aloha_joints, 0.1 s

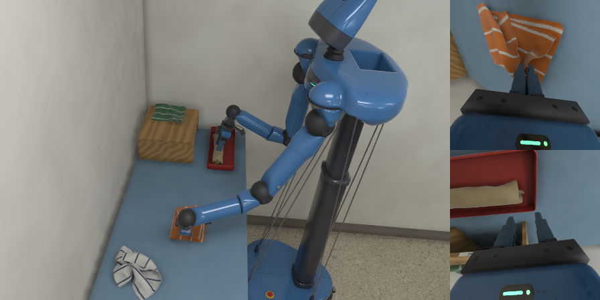R joints 8 -5 119 2 -99 -13, 443 -258 983, 26 0 -97, -9 100 -2, 42. L joints 21 26 59 33 -94 -24, 562 270 903, 5 -56 -83, 5 83 -56, 7. Torso joints 804. Base. Camera 471 1508 2245, -3 -81 -59, -100 -3 9
[0.364, 0.450, 1.021, 0.573, -1.637, -0.413, 0.08, 0.142, -0.091, 2.082, 0.040, -1.735, -0.219, 0.44, 0.804, 0.000, 0.000, 0.000]

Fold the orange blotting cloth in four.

[0.364, 0.451, 1.018, 0.571, -1.636, -0.412, 0.05, 0.140, -0.091, 2.081, 0.040, -1.735, -0.218, 0.44, 0.804, 0.000, 0.000, 0.000]
